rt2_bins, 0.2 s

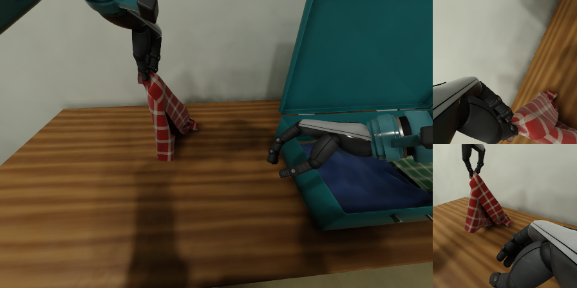R 415 -125 177, -21 61 -77, 95 32 0, 20, tips 15 29 124, 21 64 125, 4 65 125. L 593 155 285, 7 25 -97, -98 21 -2, 0, tips 15 -37 125, 22 -50 125, 4 -51 126. Base. Head 0 46. Camera 234 0 420, 70 0 -72, 0 -100 0

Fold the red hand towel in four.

0 128 128 128 128 128 128 201 128 128 128 128 128 128 128 128 128 114 123 142 142 123 105 255 128 128 128 128 128 128 128 128 128 128 128 128 128 128
